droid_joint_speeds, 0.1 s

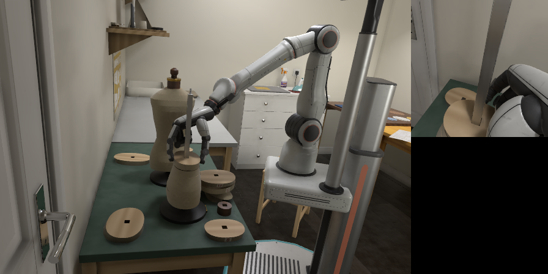R joints -27 -7 133 58 21 -46, 464 337 208, -10 44 -89, 93 35 7, 55, tips 22 15 177, 21 118 178, 9 64 89, -15 61 80, -31 59 72. Torso joints 445. Base. Camera 232 1267 608, 17 -93 -32, -97 -21 8

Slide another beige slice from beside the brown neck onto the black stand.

[0.04, 0.01, 0.03, 0.28, 0.06, -0.29, 0.59, 0.000, 0.000, 0.000, 0.000, 0.012, -0.010, 0.000, 0.000, 0.000, 0.013, -0.005, 0.004, -0.016, 0.001, 0.000, 0.000, 0.000, 0.000, 0.00]
